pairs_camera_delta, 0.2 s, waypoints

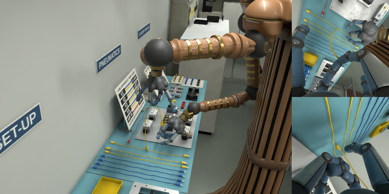R 93 266 1690, -72 69 7, -61 -58 -53, 0, tips 0 20 145, 30 0 179, 0 -23 111, -30 0 179. L 52 43 1533, -2 90 44, 53 -36 77, 0, tips 0 7 164, 115 0 177, 0 -7 163, -116 0 177. Base. Camera 1071, 2 -90 -44

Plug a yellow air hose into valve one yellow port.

R: position x=+0 y=+0 z=-1 rotation rx=-0.1 ry=-0.1 rz=+0.0 thumb thumb_x=+0 thumb_y=+14 thumb_z=-24 index index_x=+0 index_y=+0 index_z=+0 middle middle_x=+0 middle_y=-2 middle_z=+3 ring ring_x=+0 ring_y=+0 ring_z=+0 | L: position x=+0 y=+0 z=+0 rotation rx=+0.3 ry=-0.5 rz=-0.5 grip=+1 thumb thumb_x=+0 thumb_y=-21 thumb_z=-20 index index_x=+0 index_y=+0 index_z=+0 middle middle_x=+0 middle_y=+30 middle_z=-31 ring ring_x=-1 ring_y=+0 ring_z=-1 | base forward=+0 left=+0 turn_left=+0.0
